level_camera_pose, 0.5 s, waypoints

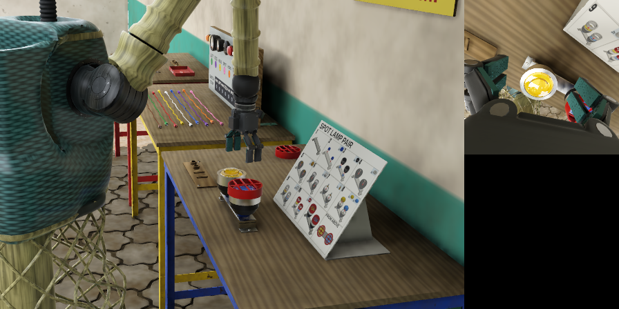R 52 595 1815, -1 100 0, 50 0 -87, 112. Base. Camera 751, 1 31 95, 100 -3 0
R513649704499600500550500413112 B500500500

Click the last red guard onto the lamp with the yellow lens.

R531657750500600500543500409112
